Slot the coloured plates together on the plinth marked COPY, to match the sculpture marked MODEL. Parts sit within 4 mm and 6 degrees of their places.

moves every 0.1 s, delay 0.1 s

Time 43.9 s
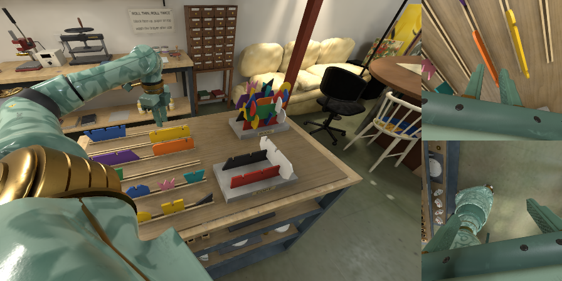C541 R606560223500600500570500428110e610510151 L452590375502600500525499597026e403548320 E546541

L437507515500480501500
L436507515500480501500e492511487
L435506515500480501500e496510492
L436507515500482501500
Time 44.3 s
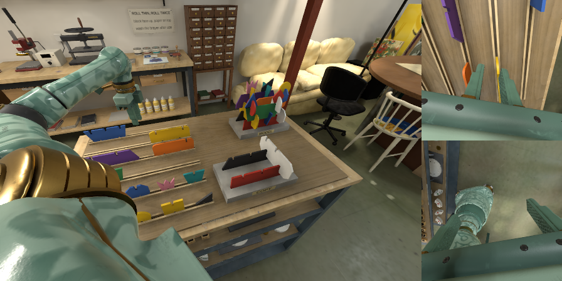C541 R606560223500600500570500428110e610510151 L425593382502600500496500600026e400553315 E546541

L437507515501484501500
L438506515501487501500
L441508514500491501500
L452515512500494501500e512493515
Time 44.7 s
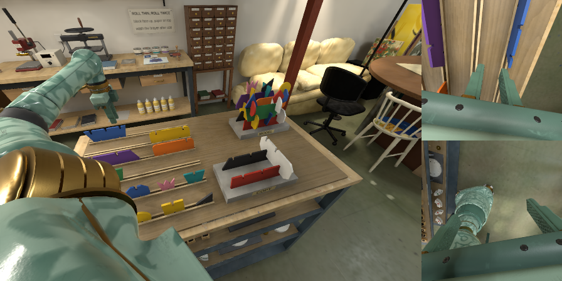C541 R606560223500600500570500428110e610510151 L399596389503600501475500597026e402550318 E546541

L465521509
L479521505501499502500
L489517502
L495509501
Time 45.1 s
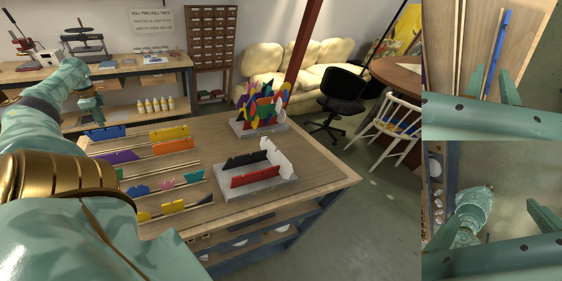C541 R606560223500600500570500428110e610510151 L387604392502600501471500596026e405549322 E546541

hold
L500500500
hold
hold
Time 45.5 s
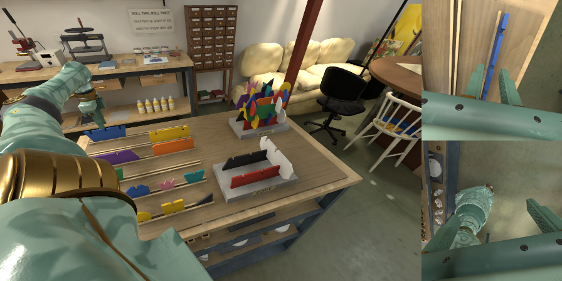C541 R606560223500600500570500428110e610510151 L386606392501600501471499596026e405549322 E546541

L499505500
L499511501500500500496
L499517501
L499520501
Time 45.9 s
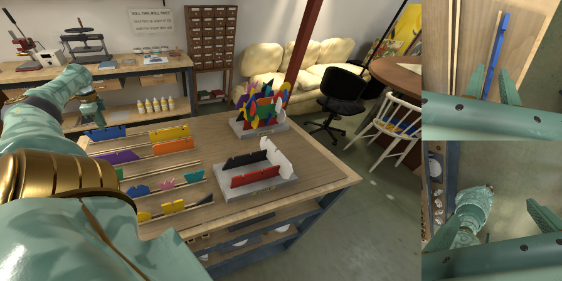C541 R606560223500600500570500428110e610510151 L386609393501600501471500596021e406549323 E546541

L499517500
L499511500501500500500
L499506500
hold
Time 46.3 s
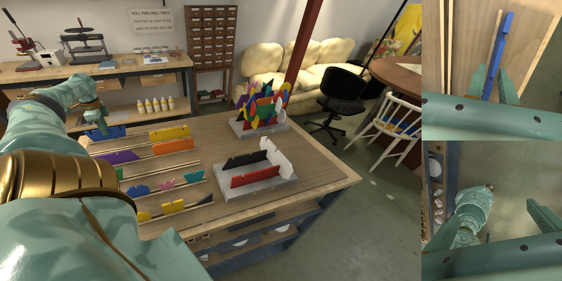C541 R606560223500600500570500428110e610510151 L386617393501600501471499596022e407549324 E546541

hold
L501499500500500500478
hold
hold
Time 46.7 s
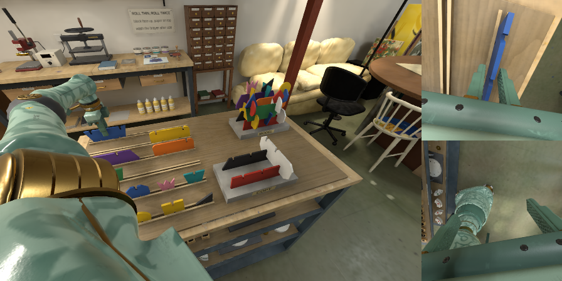C541 R606560223500600500570500428110e610510151 L386617393501600501471499596005e407549324 E546541

hold
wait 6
L501492500
L502483499
L503472498
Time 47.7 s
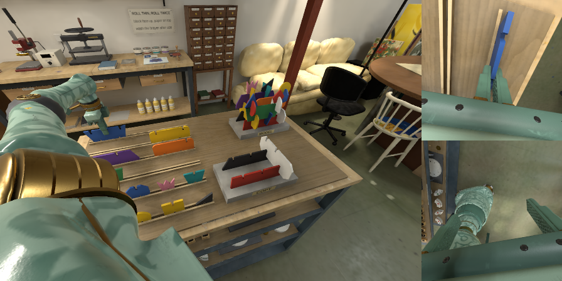C541 R606560223500600500570500428110e610510151 L386614393501600502471499596005e406549323 E546541

L508464497
L521463493499502500500
L533467488499504500500e489510486
L544477485499507500500e490512484
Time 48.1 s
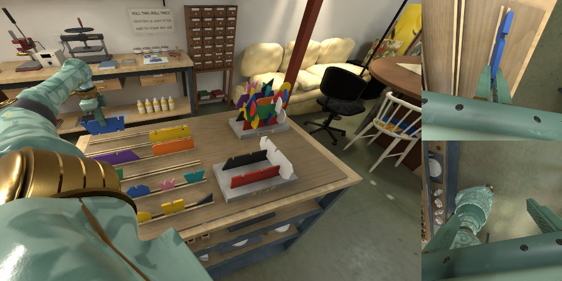C541 R606560223500600500570500428110e610510151 L392600391501600502473498596005e401551318 E546541

L552488483499510500500e492509487
L555494482499514499500
L557496482499517499500
L557496482499519499500
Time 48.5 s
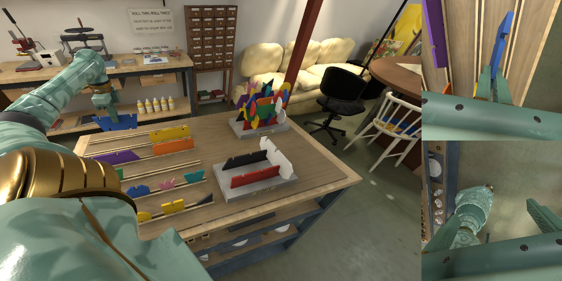C541 R606560223500600500570500428110e610510151 L414594384500600502489498599005e398553313 E546541

L558496481499520499500e502499503
L557496481499520499500e505496508
L558496482499520499500e507492511
L557497482498520499500e510489515
